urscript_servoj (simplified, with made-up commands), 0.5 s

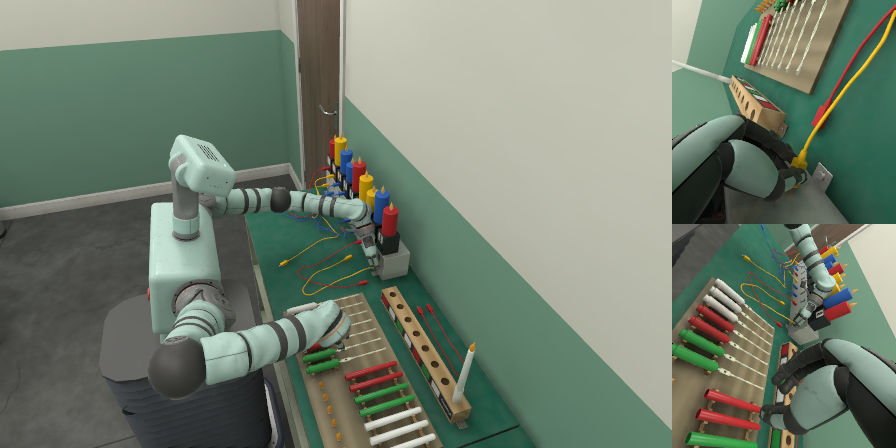R joints 50 131 -43 129 160 -46 -52, 377 -333 240, 18 -9 -98, 43 90 0, 21, tips 13 22 104, 20 56 105, 6 56 105. L joints 73 35 -51 60 116 -72 -59, 641 86 48, 31 -5 -95, 15 99 0, 4, tips 18 -32 104, 20 -50 106, 5 -47 105. Torso joints 190. Base. Camera 158 -941 1076, 25 76 -60, 95 -31 0
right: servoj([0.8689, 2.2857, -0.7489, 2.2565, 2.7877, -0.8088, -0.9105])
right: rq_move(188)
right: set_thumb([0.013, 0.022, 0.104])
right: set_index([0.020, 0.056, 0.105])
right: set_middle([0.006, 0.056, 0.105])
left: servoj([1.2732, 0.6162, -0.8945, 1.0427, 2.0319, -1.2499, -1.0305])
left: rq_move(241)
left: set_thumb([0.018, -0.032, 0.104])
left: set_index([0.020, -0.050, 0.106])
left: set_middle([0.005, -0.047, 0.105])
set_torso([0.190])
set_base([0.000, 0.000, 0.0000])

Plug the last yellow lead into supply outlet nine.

right: servoj([0.8567, 2.2727, -0.7375, 2.2471, 2.7777, -0.8113, -0.9010])
right: set_index([0.020, 0.057, 0.105])
left: servoj([1.2810, 0.6070, -0.8913, 1.0180, 2.0382, -1.2581, -1.0413])
left: rq_move(255)
left: set_thumb([0.020, -0.070, 0.078])
left: set_index([0.016, -0.027, 0.094])
left: set_middle([0.004, -0.028, 0.092])
